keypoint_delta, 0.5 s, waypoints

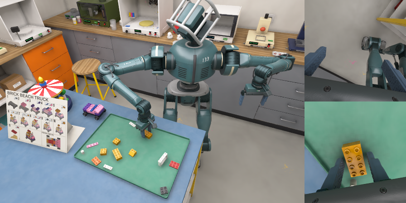R -77 883 737, 0 100 0, -63 0 -77, 45. L 530 758 829, 1 100 0, -100 1 8, 110. Base. Camera 906, -3 66 75, 100 5 0

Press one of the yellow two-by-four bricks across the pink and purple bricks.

R500500500483501480516500520 B500500500
